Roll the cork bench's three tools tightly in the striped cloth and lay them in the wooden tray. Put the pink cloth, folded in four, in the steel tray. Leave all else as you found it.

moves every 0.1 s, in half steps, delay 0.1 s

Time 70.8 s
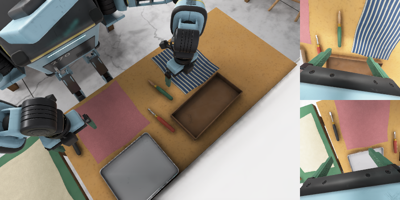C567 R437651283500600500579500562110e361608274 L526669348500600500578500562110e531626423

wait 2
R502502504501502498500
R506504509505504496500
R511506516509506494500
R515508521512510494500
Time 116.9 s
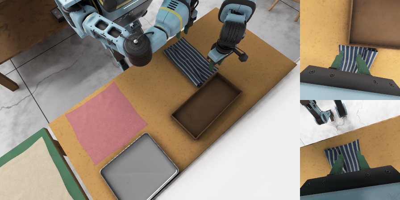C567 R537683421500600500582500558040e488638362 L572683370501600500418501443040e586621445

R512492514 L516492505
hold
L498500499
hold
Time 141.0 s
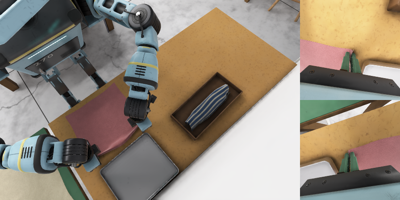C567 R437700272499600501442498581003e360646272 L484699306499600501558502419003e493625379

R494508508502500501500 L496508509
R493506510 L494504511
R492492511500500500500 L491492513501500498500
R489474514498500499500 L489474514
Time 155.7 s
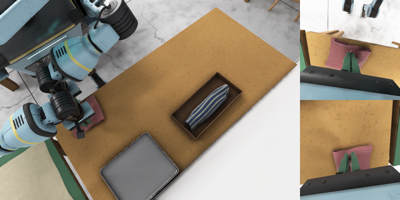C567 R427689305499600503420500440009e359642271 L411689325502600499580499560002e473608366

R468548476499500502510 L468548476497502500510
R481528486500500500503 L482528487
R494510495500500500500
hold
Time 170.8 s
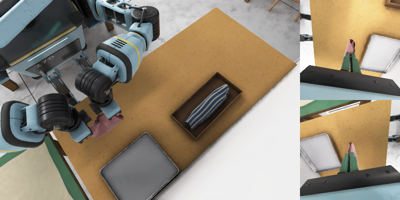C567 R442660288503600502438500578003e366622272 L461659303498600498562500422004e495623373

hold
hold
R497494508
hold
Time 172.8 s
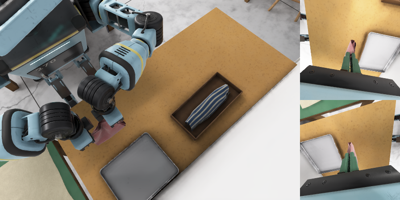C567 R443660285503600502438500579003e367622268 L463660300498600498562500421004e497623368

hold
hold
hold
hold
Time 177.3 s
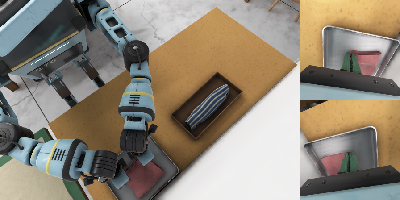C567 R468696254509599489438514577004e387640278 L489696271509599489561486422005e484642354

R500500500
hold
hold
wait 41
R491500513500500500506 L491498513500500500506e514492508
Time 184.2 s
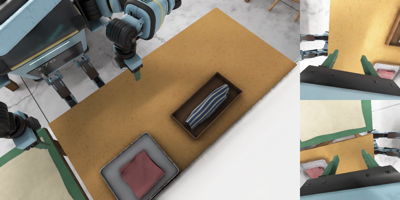C567 R400660285501600500438501578070e329625261 L478660348501600500562500421070e516624413

hold
L498498499
hold
hold
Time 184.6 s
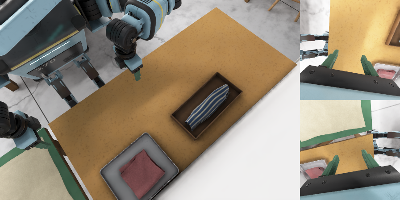C567 R400660285501600500438500578070e329625261 L478660348500600500562500421070e516624412

L499500502
hold
hold
hold
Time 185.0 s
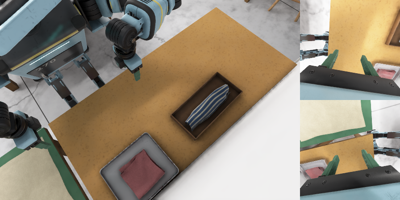C567 R400660285501600500438500578070e329625261 L477660349500600500562500421070e516623412

hold
hold
hold
hold
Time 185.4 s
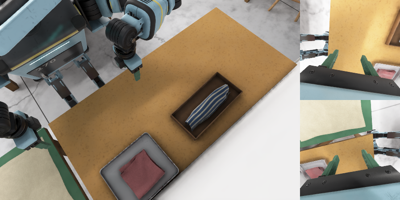C567 R400660285501600500438500578070e329625261 L477660349500600500562500421070e516624412

hold
hold
hold
hold
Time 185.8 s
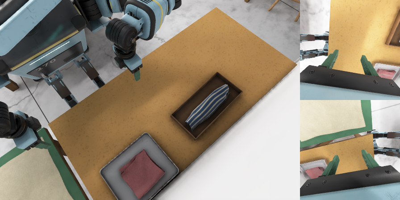C567 R400660285501600500438500578070e329625261 L477660349500600500562500421070e516624412

done
